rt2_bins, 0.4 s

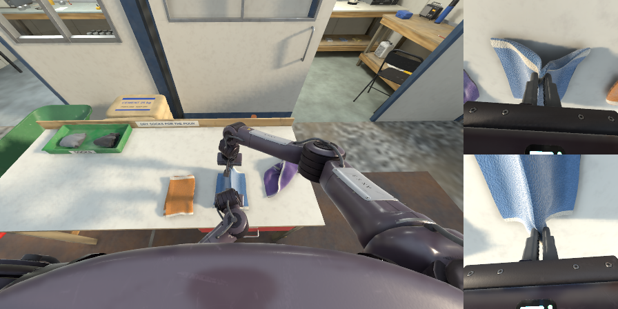R 540 8 907, 17 -1 -99, 5 100 0, 5. L 368 7 904, 34 -1 -94, 4 100 0, 8. Base. Head 0 54. Camera 128 -1 1595, 58 0 -81, 0 -100 0

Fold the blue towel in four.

0 129 144 158 128 128 128 255 130 143 159 127 129 128 244 128 128 128 128 128
